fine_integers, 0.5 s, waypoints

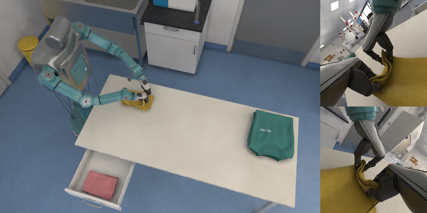R 655 -24 878, 14 10 -99, 84 52 17, 1, tips 15 34 125, 21 49 125, 3 50 126. L 655 50 879, 15 -9 -99, -84 52 -17, 1, tips 16 -33 125, 21 -49 125, 6 -48 125. Base. Camera 1161 -1072 2678, -18 49 -85, 96 29 -3
65472,-2385,87832,14831,26701,2351,116,1543,3352,12531,2143,4914,12530,329,5023,12615,65513,5012,87907,-14855,26631,-2319,98,1571,-3275,12492,2149,-4924,12532,608,-4822,12510,0,0,0

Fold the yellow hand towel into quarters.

66351,-2449,87193,15441,26701,1497,0,1991,7247,10705,1786,2470,11203,539,3581,11793,66353,4979,87218,-15382,26735,-1477,0,1912,-7016,10632,1810,-2467,11143,483,-3769,11791,-15,0,0
